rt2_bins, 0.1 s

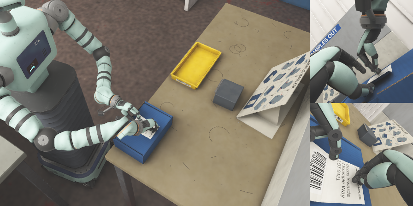R 638 -47 985, 14 16 -98, 63 75 21, 0, tips 11 47 100, 17 36 102, 3 42 104. L 560 -26 998, 77 -20 -61, -62 0 -78, 16, tips 13 -18 103, 13 -56 105, 5 -37 60. Base. Camera 860 -593 2063, -20 53 -83, 93 36 0

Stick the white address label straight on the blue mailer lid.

0 128 128 128 128 128 128 255 127 122 133 129 132 130 127 130 130 128 128 128 128 128 128 190 128 128 128 128 128 128 128 128 129 128 128 128
